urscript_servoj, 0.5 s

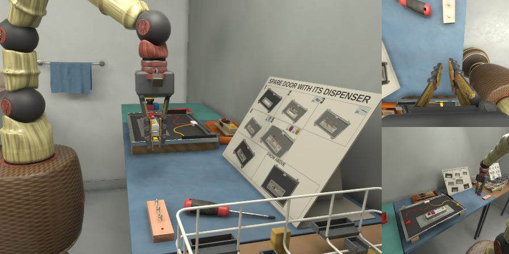R joints 37 3 25 91 1 61 -133, 463 -324 80, 1 1 -100, -100 -8 -1, 18. Torso joints 80. Camera 431 -1037 301, 17 95 -25, 99 -17 2
servoj([0.6541, 0.0584, 0.4290, 1.5826, 0.0227, 1.0684, -2.3177])
rq_move(220)
set_torso([0.080])

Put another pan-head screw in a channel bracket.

servoj([0.8076, 0.2603, 0.4130, 1.4052, 0.0018, 1.0566, -2.4612])
